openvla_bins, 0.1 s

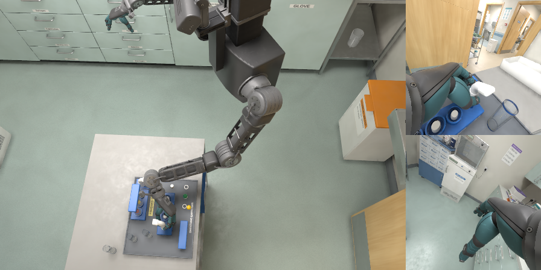R -414 -533 1617, -2 46 89, -99 -13 5, 96, tips 15 -12 123, 21 106 124, 4 106 125, -13 107 122. L -179 406 1447, -24 90 36, -92 -33 20, 16, tips 15 -31 124, 25 -60 125, 6 -64 125, -10 -43 56. Camera 1570, -3 -42 -91

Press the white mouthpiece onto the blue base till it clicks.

128 128 128 128 128 128 255 128 128 128 128 128 128 128 128 128 128 128 128 128 128 128 128 127 127 5 128 128 128 128 128 128 128 128 128 128 128 128
